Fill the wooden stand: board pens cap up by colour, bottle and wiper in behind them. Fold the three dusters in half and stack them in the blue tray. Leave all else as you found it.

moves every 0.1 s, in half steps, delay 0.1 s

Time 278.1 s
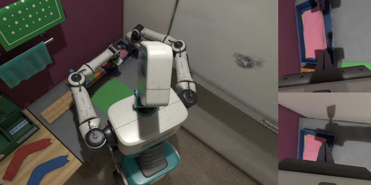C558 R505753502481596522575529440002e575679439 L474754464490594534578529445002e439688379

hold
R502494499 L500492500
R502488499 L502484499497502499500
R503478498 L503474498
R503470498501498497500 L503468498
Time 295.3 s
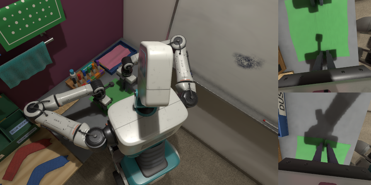C558 R499761418496600496575500434014e570668436 L467761381504600505575500434014e400692339

hold
R503506501499500498497 L501506497500500500497
hold
R503506501499500498497 L499508498499500498497
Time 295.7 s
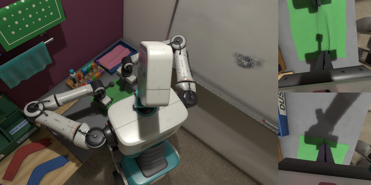C558 R499761418496600496575500434003e570668436 L467761381504600505575500434004e400692339

hold
L499506498
hold
hold
L499508498
hold
hold
L499506498
hold
hold
L499508498
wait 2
R504498502502500499500 L500498500
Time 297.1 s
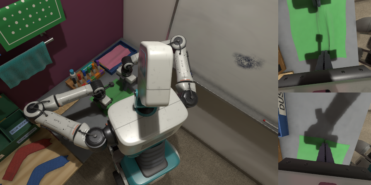C558 R499761418496600495575500434002e570668436 L467761381505600505575500434002e399692339

R504488502 L499488503500498500500
R502472506 L499472506
R502458506502500499500 L499458506501500502500
R500446507 L500448507
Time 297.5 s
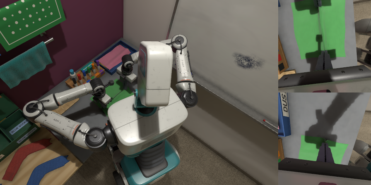C558 R499757419496600496575500434002e572667435 L467757382505600506576500435002e400691339

R501438509503500498500 L501440509
R503438515504500499500 L502438513503500501500
R503442519504500499500 L502440518
R506446527504500499500 L505444525503500501500
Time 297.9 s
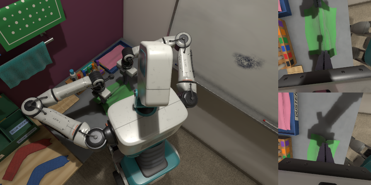C558 R500744421496600499575502434002e574661433 L467744385504600508575502434002e400685340

R506450534507500500500e514476488 L508450533506500501500
R509452542507500500500e517476489 L511454541506498501500
R510454547507498500500 L511456545506498501500
R511458548507498500500 L513458547507498503500
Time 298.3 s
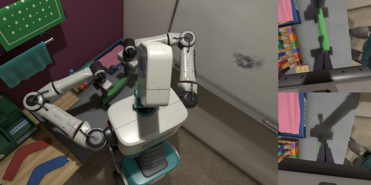C558 R501732429496600503575505435002e578656431 L469732393504599511576504435002e404679345

R512460550507498500500 L513460547507498503500
R513466551507500500500 L515466550506498501500e526472528
R515476555506500501500 L519476553506498501500
R520488559506498501500 L521486556
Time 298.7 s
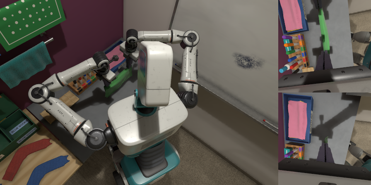C558 R504724440496600508576508435002e581654430 L472724404502599515577508437002e409673351

R523496559 L523494559504500499500
R524500561503500501500 L523500559504498499500
R524500561503500501500 L525502558
R527500561503500501500 L526502560504500502500
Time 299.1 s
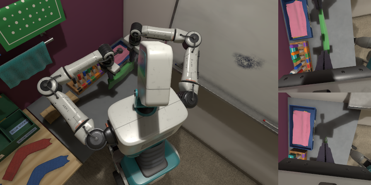C558 R508723452495599509576510436002e585657431 L477723415502599517577509437002e416671360

R525500562506500501500 L527502561504500502500
R525502562e510506500 L525502562
R524502561503498501500e506506501 L524502561503498501500
R524500561e505510504 L523502559506498501500
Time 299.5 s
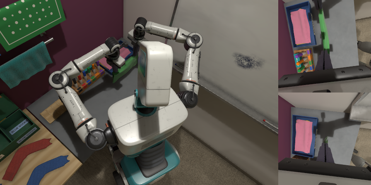C558 R514723466495599511577512437002e588659432 L483723428501598518577511438002e426671368

R524500561503500501500e503510505 L524502561
R523502559504500502500 L523506559
R522506558 L521510556503498501500
R513516547503500501500 L513516547506498501500
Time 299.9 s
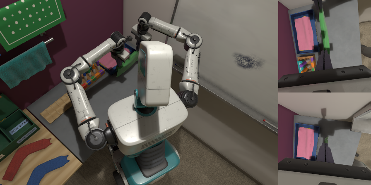C558 R520723481493599512577513438002e589662433 L489724443500598520578512439002e437671375

R502524535504500502500 L502524535
R497528524 L497530524503500501500
R496526519503500501500 L495530518501500502500
R495522513 L496524512501500502500
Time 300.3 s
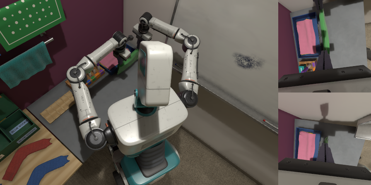C558 R521729488492599514577515438002e588665435 L490729450500597522578514439002e442674378

R497516509 L496516508
R498508504501500502500 L498508504501500502500
L498502501
hold
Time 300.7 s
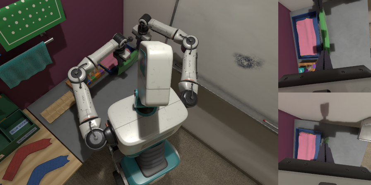C558 R520732489492599515577516438002e587667435 L489732452499597523578515439002e443676379

hold
hold
hold
hold
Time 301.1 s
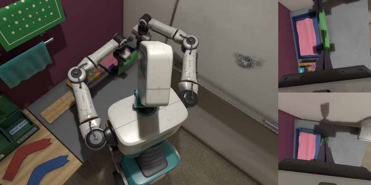C558 R520731489491599515577516438002e587667435 L489732452499597523578515439002e443676379

hold
hold
hold
hold
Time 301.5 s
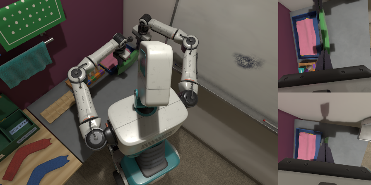C558 R520731489491599515577516438002e587667435 L489732452499597523578515439002e443676379

hold
R495502503 L495500503501500502500
R491506508503500501500 L491502508
R485508513504500502500 L485504513504498502500
R480508516505500504500 L480508516507498503500
R473508521507498507500 L473510521508498504500
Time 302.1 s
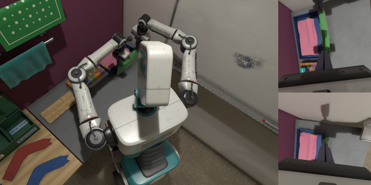C558 R518732491491598516577517438002e585668436 L487732454497597524578517440002e443676379

R469510526507498507500 L470512523509498506500
R469512526506500508500 L468512524509498506500
R468514524508500509500 L468512524507498507500
R469516526508498509500 L469514526508496509500
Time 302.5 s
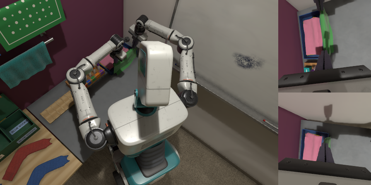C558 R512735496486597520576524440002e581670437 L481735458494595530578524442002e440677378

R469516526508498509500 L471516525508496509500
R471520525508500509500 L470518523508498509500
R471520525510500510500 L470520523508498509500
R471520525510498510500 L471522525508498509500
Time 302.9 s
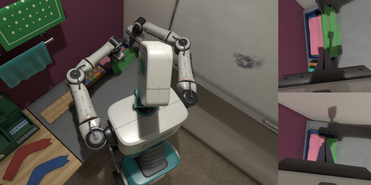C558 R505739501479594525575532442002e578673438 L474738464487593536578532446002e440679378

R472520523510498510500 L470522523507498510500
R472522523507500510500 L471520522507498510500
R471522525507500510500 L471520522510496510500
R471522525507500510500 L472522523508496509500
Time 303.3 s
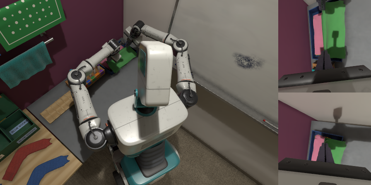C558 R499743507472591531572541445002e576678439 L468743469480589540576540449002e441681379

R472520523508500512500 L472522523507498510500
R472522523508500512500 L471520522505498511500
R472522523507498510500 L471520522505498511500
R475520520506498508500 L473520521506498508500
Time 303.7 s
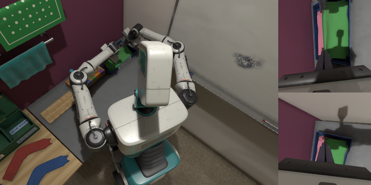C558 R492748512465587535569549447002e572683439 L461748474472585544574548453002e442684380

R478518517506500508500 L478518517503498508500
R482514517504500507500 L483514514503498508500
R486512512503500505500 L486510512504500507500
R488508508 L488510508503500505500
